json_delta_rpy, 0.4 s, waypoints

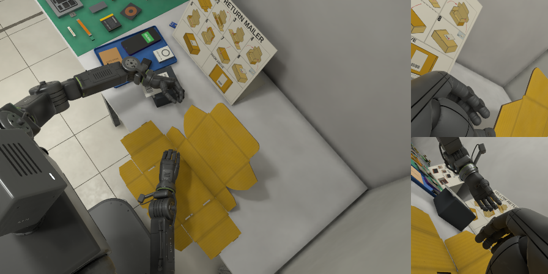R 407 57 814, 43 41 -80, 51 62 59, 60, tips 14 -1 104, 17 72 105, 3 72 105, -10 72 103, -23 74 92. L 550 203 902, -14 -99 -10, -99 13 9, 12, tips 13 -27 104, 18 -51 105, 3 -51 105, -10 -52 102, -23 -54 92. Base. Camera 213 -224 1934, 30 23 -93, 79 -60 11

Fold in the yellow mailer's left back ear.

{"right": {"position": {"x": 9.5, "y": -56.2, "z": -3.2}, "rotation": {"roll": -11.3, "pitch": 10.4, "yaw": 11.4}, "grip": 0.66, "thumb": {"thumb_x": -1.4, "thumb_y": 7.0, "thumb_z": 0.3}, "index": {"index_x": 0.0, "index_y": 0.5, "index_z": 0.0}, "middle": {"middle_x": 0.0, "middle_y": 0.8, "middle_z": 0.0}, "ring": {"ring_x": 0.0, "ring_y": 1.3, "ring_z": 0.0}, "little": {"little_x": 0.2, "little_y": 0.1, "little_z": 0.0}}, "left": {"position": {"x": -6.9, "y": 2.5, "z": -19.1}, "rotation": {"roll": 14.6, "pitch": -12.8, "yaw": -11.5}, "thumb": {"thumb_x": -0.2, "thumb_y": 0.0, "thumb_z": 0.3}, "index": {"index_x": 0.0, "index_y": -1.0, "index_z": 0.5}, "middle": {"middle_x": 0.0, "middle_y": -0.1, "middle_z": 0.5}, "ring": {"ring_x": 0.0, "ring_y": 0.6, "ring_z": 0.0}, "little": {"little_x": 0.0, "little_y": 0.1, "little_z": 0.0}}, "base": {"forward": -0.1, "left": 0.0, "turn_left": 0.0}}
